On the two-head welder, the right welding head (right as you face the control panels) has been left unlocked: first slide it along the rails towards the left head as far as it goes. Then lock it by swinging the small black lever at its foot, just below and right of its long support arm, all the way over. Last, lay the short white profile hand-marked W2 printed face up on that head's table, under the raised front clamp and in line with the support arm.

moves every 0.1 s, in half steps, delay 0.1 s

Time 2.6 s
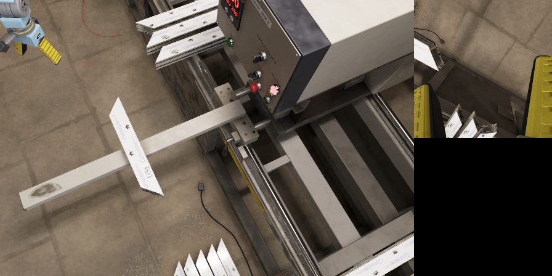C568 R378760423504600492405506532092e377699484

hold
B503500500
B510500500
B521500500
B532500500
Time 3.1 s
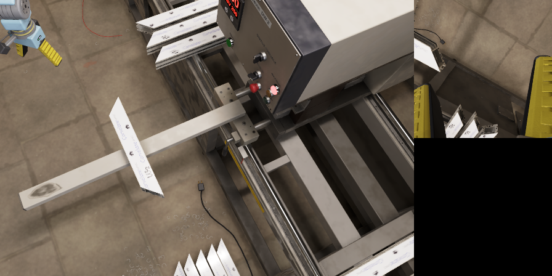C568 R379760420504600492405506532092e378699483

B541500500
B548500501
B555500501
B560500500
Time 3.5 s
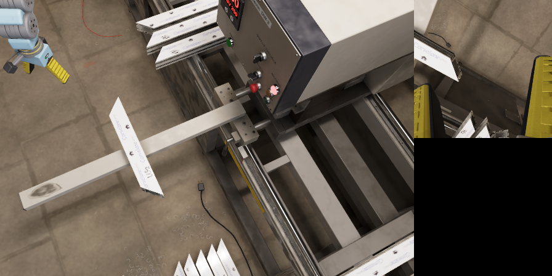C568 R388760403504600492405506531092e386699467

B563500500
B565500500
B566499501
B564499501
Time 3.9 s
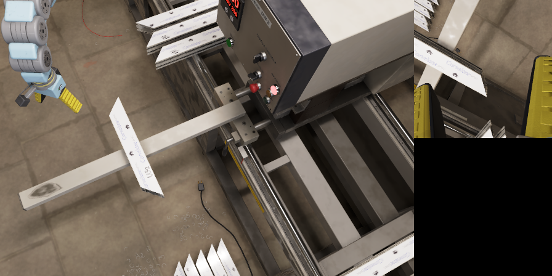C568 R400760377504600492405506531092e398699442

B561500500
B556500500
B550500500
B542500500
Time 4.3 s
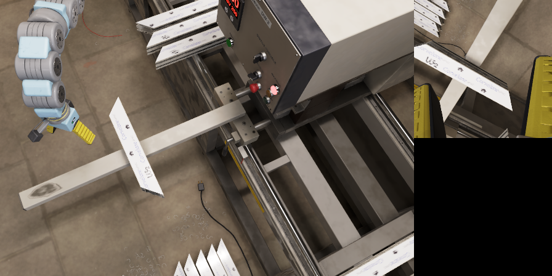C568 R412760353504600492405506531092e410699417

B534500500
B524500501
B514500501
hold
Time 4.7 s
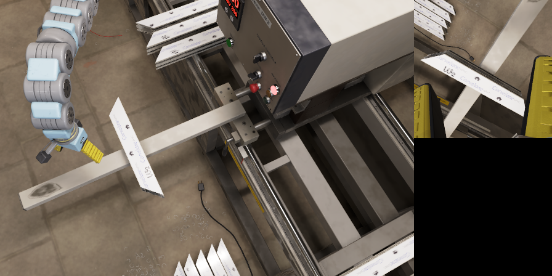C568 R418760340504600492405506531092e417699403

hold
hold
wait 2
R500502500
R500514500e500514500
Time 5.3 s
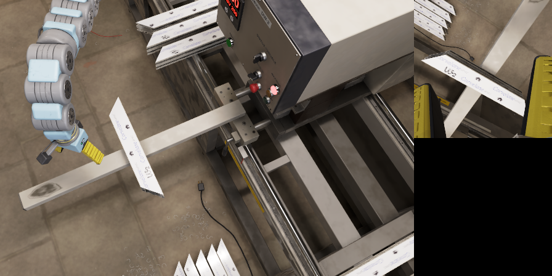C568 R418760340504600492405506531092e418699402

R500530500e500530500
R499542502e500540500
R500544500e500544500
R500542500e499540502
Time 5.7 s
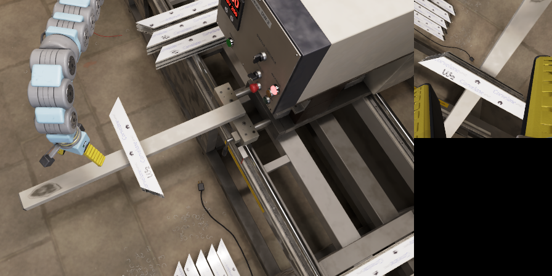C568 R418766340504600492405506531092e418705402

R500530500e500532500
R500512500
hold
hold
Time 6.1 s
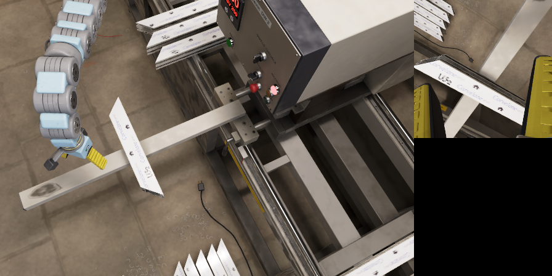C568 R418773341504600492405506531092e418712402

hold
hold
R500500500501522498500
R500500500502546497500e498486503
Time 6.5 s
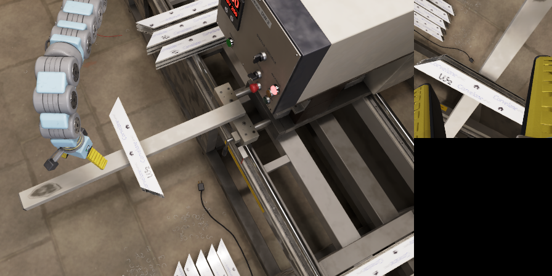C568 R418773340504600492405506531092e418712402

R500502500503570495500
R497500501504592493500
R500500500504600493500
R500500500504600493500
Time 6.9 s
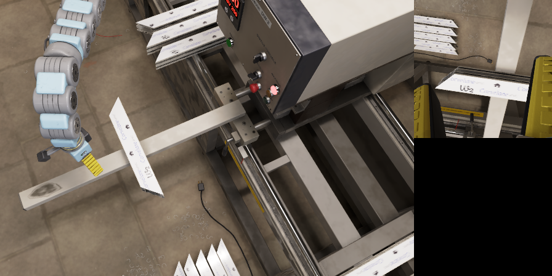C568 R418773340504600492433508574092e417711402

R500500500502600492500
R500500500502598492500
R500502500504582493500
R501502498503564495500
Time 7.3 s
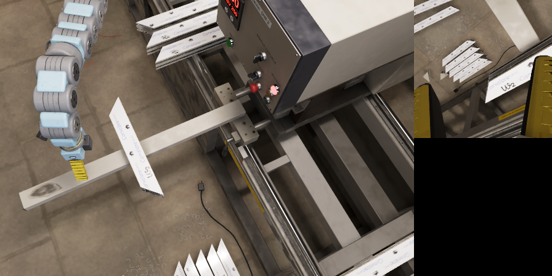C568 R418773340504600492504508600092e418714402

R500498500503556495500e494456506
R502500501503564495500
R495498501504588493500
R501500503502588492500e499488502
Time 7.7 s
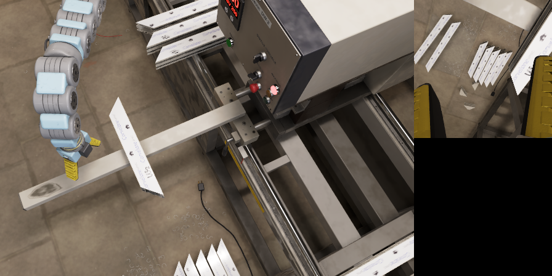C568 R418773340504600492551505586092e418710402

R498500499503570495500
R500500500502558497500
R502500501502554497500e500522500
R499500502503564495500
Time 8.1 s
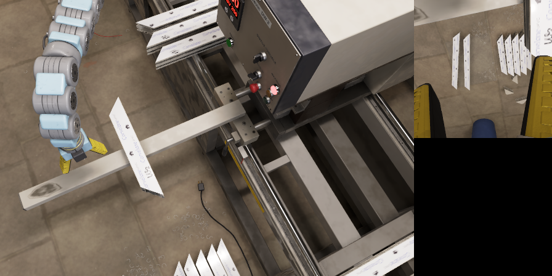C568 R418773340504600492589500545092e418708402

R501502498502584492500
R498500499504586493500
R500502500503574495500
R502502501503566495500
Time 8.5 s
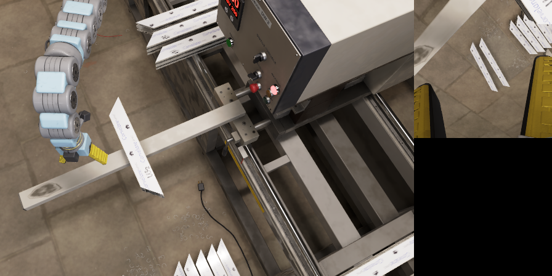C568 R418773340504600492599495488092e418712402

R502502501503570495500
R498500499504584493500
R502500497503578490500
R509504492501542489500
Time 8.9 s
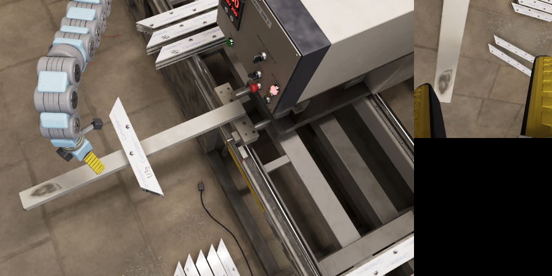C568 R418772340504600492576492436092e419716401

R516502484500514484500
R521498475498508476500
R526500471496510470500
R532506472493510468500
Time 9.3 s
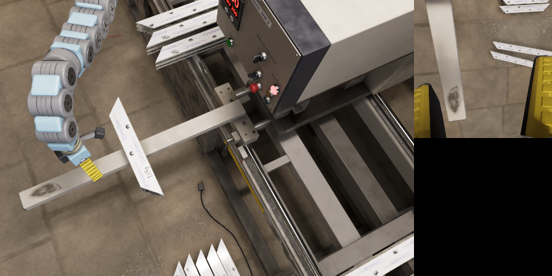C568 R421773337515598491559484421092e417717398

R534508473491510467500e468506505
R533512478489510466500
R533510482488512468500
R536516486487512467500
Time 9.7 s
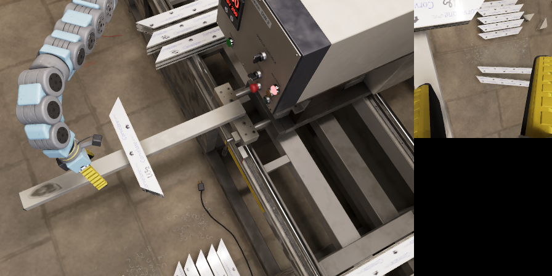C568 R428775331538591484546466418092e412718398

R535522490484512468500
R539522497483512470500
R541526505485512470500
R538528510487512474500
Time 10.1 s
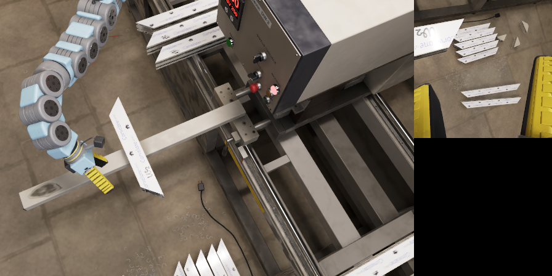C568 R436778329555578471529449419092e409738403

R539530516488512477500
R542530519487510479500
R544532527488508481500
R546534533491508483500
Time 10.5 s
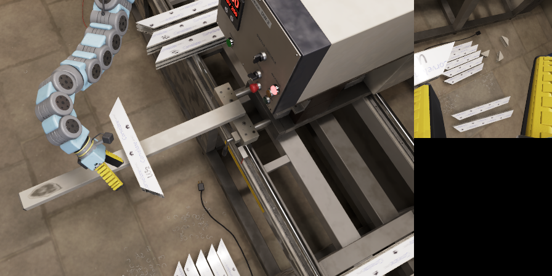C568 R445784332564565459513439422092e415760411

R545536535494508483500
R539532532496506486500
R538528533498502492500e537556532
R544528539501502494500e538552533
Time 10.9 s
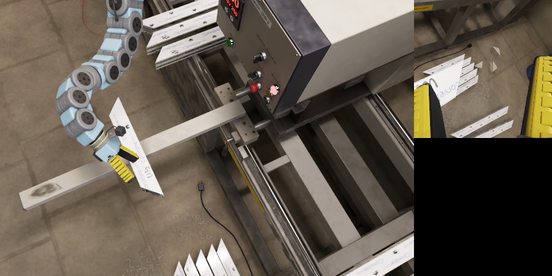C568 R454791339568556452501434425092e426777420

R550538549504500493500e552550539
R559542561508498493500
R565542567512498495500
R568544571516496496500e547542543
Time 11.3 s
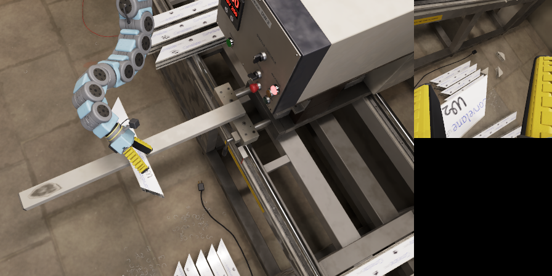C568 R465799350570554453497436423092e436788429

R567542573518492497500e523542541
R566542574522490498500e510536535
R569538574525488500500e504528530
R569536574527488501500e498520524
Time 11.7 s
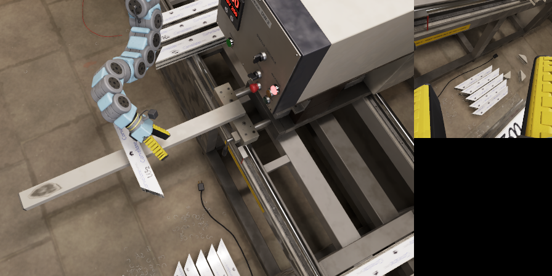C568 R480808366572558463499447415092e444797438

R568534575528486500500e495516518
R567534577531484499500e494510510
R566532574532484500500e496506502
R565530572534484501500e498502496
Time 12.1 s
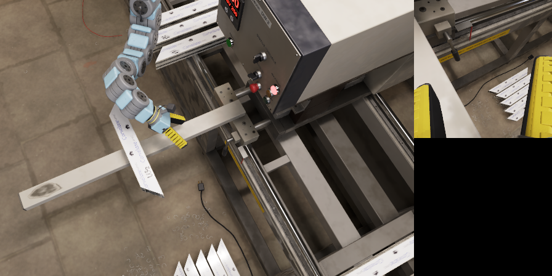C568 R495816382575564483508466406092e443801443

R560526569532484500500e498500492
R554522563531484499500e502498488
R545520554528486500500e503496486
R536514539521490500500e504496489
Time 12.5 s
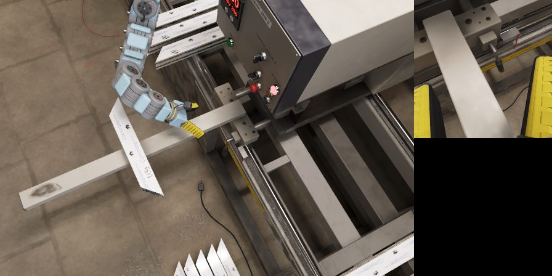C568 R508822397575566507519489402092e443801442

R523506525513494501500e502496492
R510502510
hold
hold
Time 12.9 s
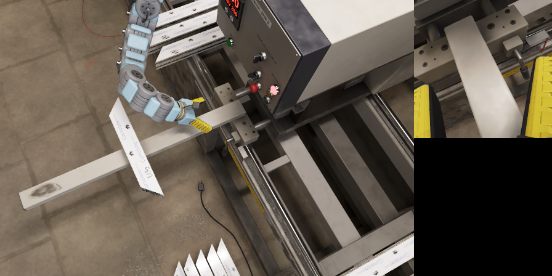C568 R514824402574564518523500403092e444800440

R506514506501492498500e499500497
R510530510501484494500e500502491
R515546513502478492500e505502482
R520556518502474492500e515502478
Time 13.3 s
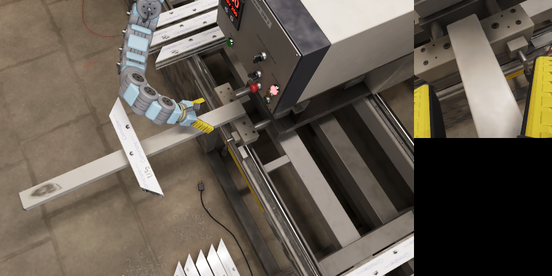C568 R515827404575562523529500404092e444801439

R522556515500480496500e518502485
R519552511500490500500e516502496
R514544508e515506502
R510532506e509508508
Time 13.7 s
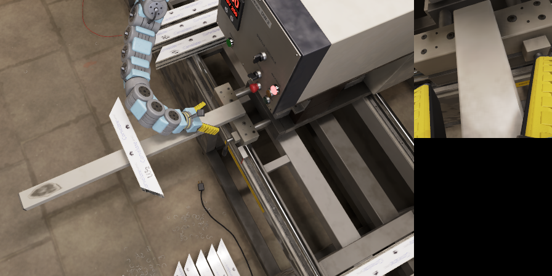C568 R519840407573558536543501410092e448802435

R505518503
hold
hold
hold
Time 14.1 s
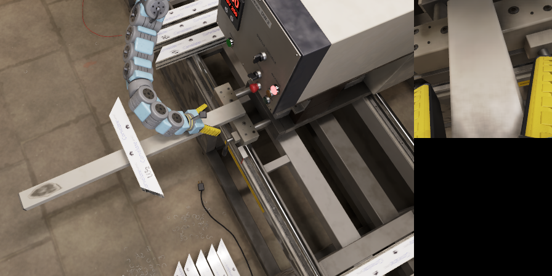C568 R521844407573559535543500410092e449803436

hold
R498500503500500500480
R496500507
R496500507
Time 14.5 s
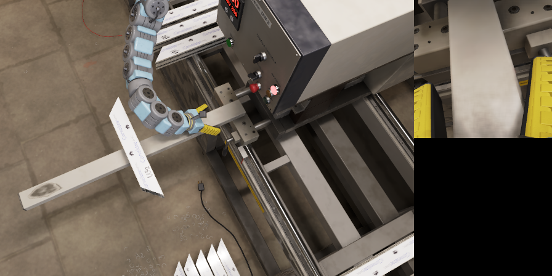C568 R520844408573559535543500410083e449803437

R495502509
R494502510
R494502510
R493502512
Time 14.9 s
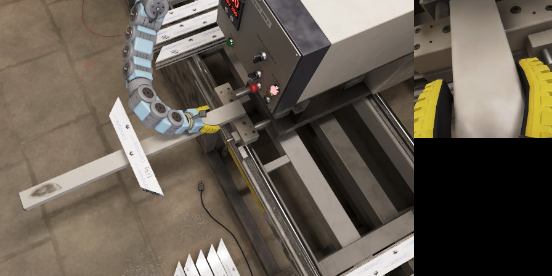C568 R520844408573559535544500410072e449803437

R493502512
R492502514500502500507
R490502517
R489502519
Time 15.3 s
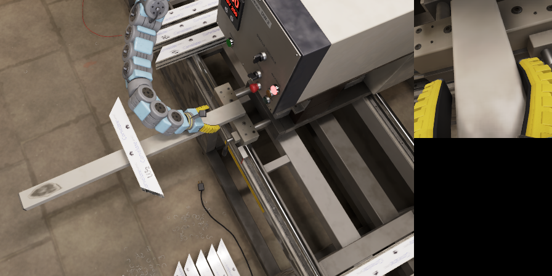C568 R520844409573559536544500410074e448803437

R488504521
R486504524
R484504528
R483504530
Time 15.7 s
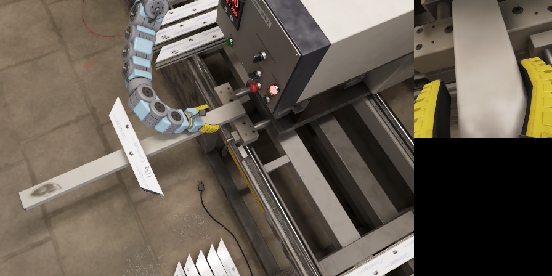C568 R520843409573559536544500410075e448804438

R482506531500502500490
R481506533
R482506536500502500495
R482506536
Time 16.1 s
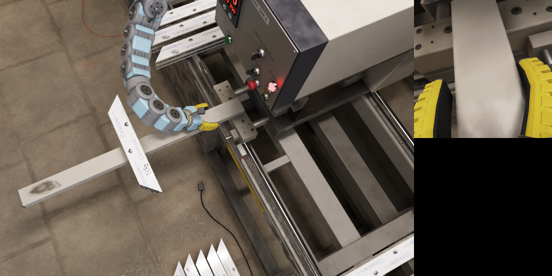C568 R519843411573559535544500410073e446804440

R483506534
R482506531
R484506532
R484506532
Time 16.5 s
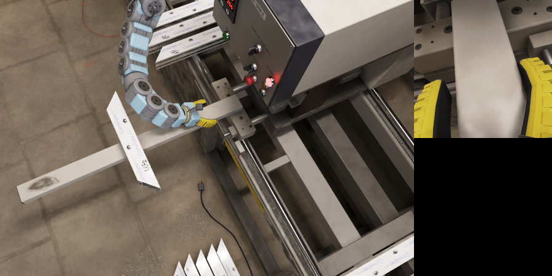C568 R517843415573559535544500410074e444805444

R484506532503500499505
R483506534
R483506534
R482506536500502500500
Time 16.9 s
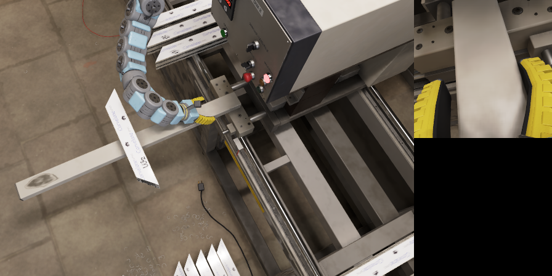C568 R516843418573559535544500410075e442806446

R482506536
R481506537e475498523
R481504537e474494522
R482506536e475496523
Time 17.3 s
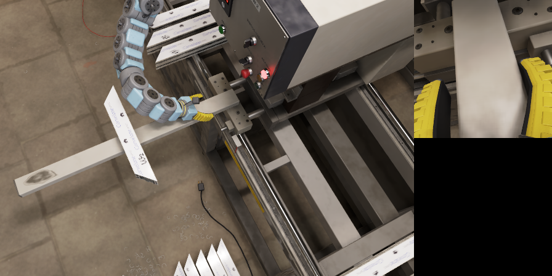C568 R514843422573559535544499410075e439806449

R482506536e475496523
R482506536e479500525
R483506534
R483506534
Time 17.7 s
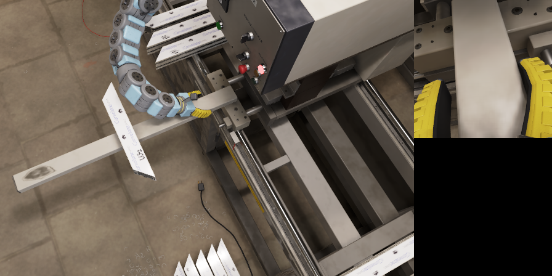C568 R512843425573559535544499410074e435804452

R483506534
R483504534
R483504534
R483504534
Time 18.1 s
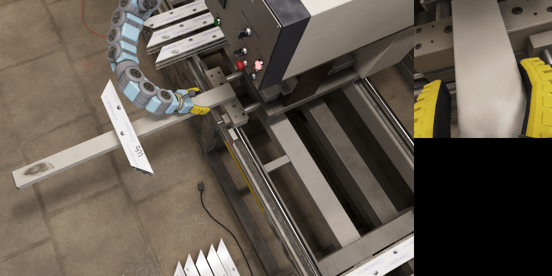C568 R511843429573559535544499410075e433805455

R483506534
R483506534
R482506536
R482506536
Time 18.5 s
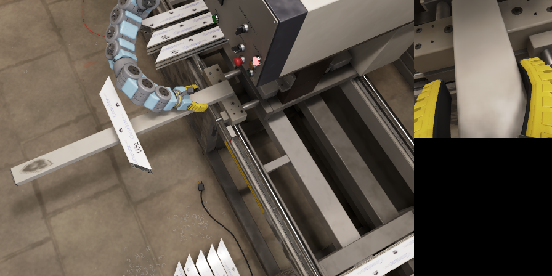C568 R509843432573559535544499410075e431805458

R482504536
R482504536
R483504534
R484506532
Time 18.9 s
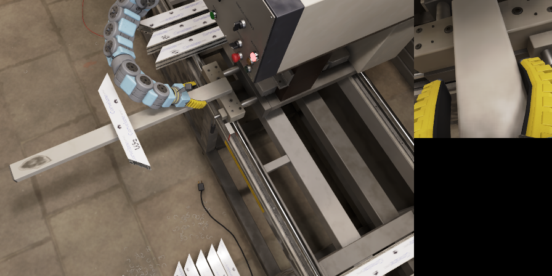C568 R507843436573559535544499410075e429805462

R483506530
R484506528
R485506526
R485506526
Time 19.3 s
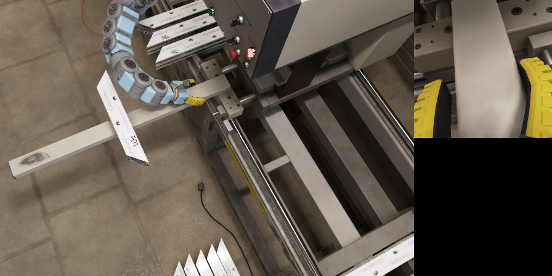C568 R506843439573559535544499410074e427805465

R486506524
R486506524
R486506524
R486506524
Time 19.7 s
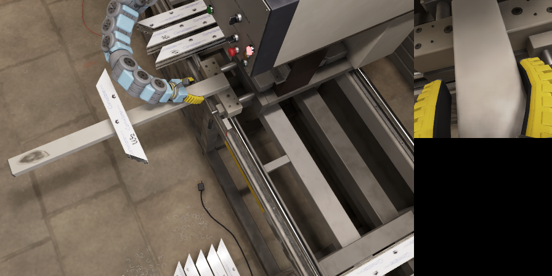C568 R505843441573559535544499410074e426805467

R486506524
R487506523
R487506523
R487506523
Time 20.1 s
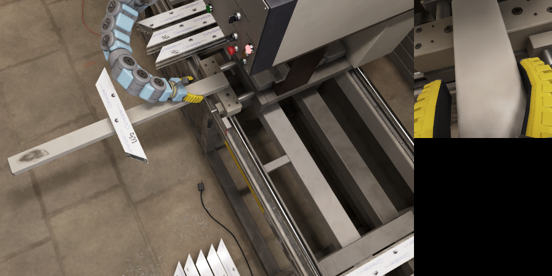C568 R504843442573559535544499410074e426805468

hold
R489506519
hold
hold
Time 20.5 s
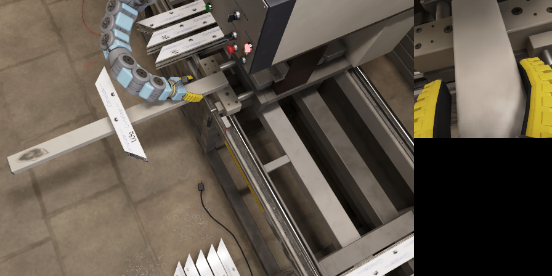C568 R504843443573559535544499410074e425805469

hold
R496500502503502502514
R496490491503502502515
R493466484
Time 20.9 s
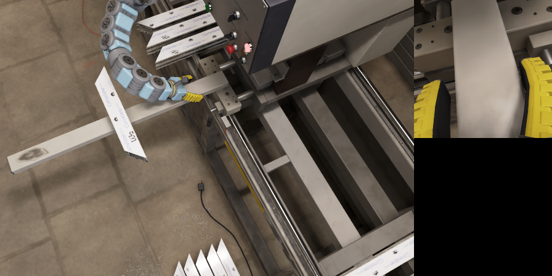C568 R504843443572559536544500410082e425805468

R491444476501502498486e482464476
R492442461500498500500e485454454
R500452443499496502464e501452434
R515472430497496501500e521468427
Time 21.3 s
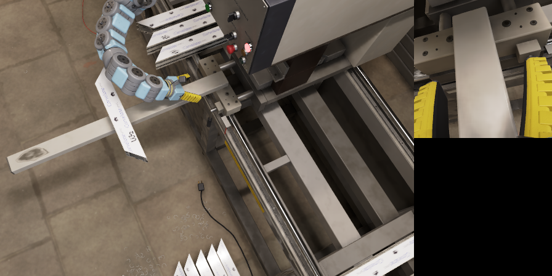C568 R502832436572559536544500410072e423798462

R520494429499494502471
R523508431499494502500
R522522437496492502472e548488440
R516550456496488502500e551496451
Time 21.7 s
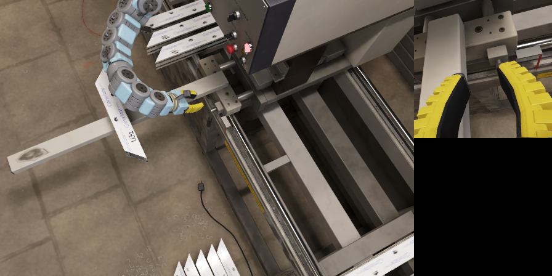C568 R505832420570560539548500413032e430794446

R510578474498486503485
R506596497498484503500
R502602508496484502494
R501602514496484502500
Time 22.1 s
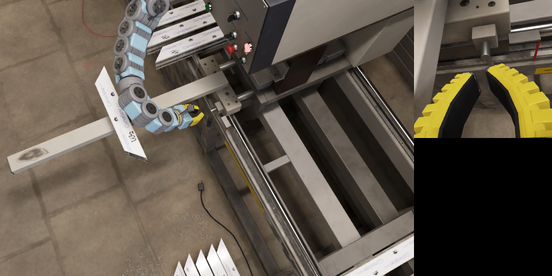C568 R507849416565560547558500419008e441797437

R501600519496484502495
R503592532498486503500
R508582542497488505500
R520562541
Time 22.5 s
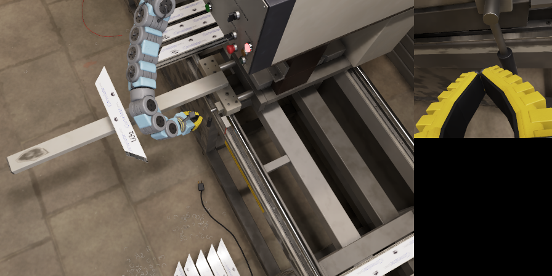C568 R508870422559560554567500426000e452805435

R529542537496496502500
R532524529
R529510521499498502500
R516502509
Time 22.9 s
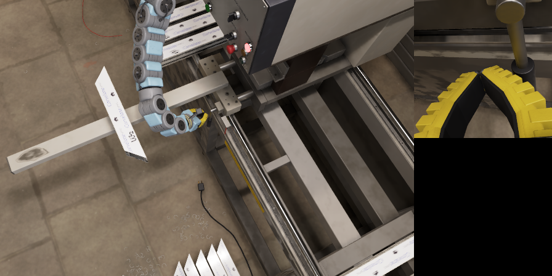C568 R514878429557561555570500428000e458811440

hold
hold
R508504486501506498500
R513506473501510498500
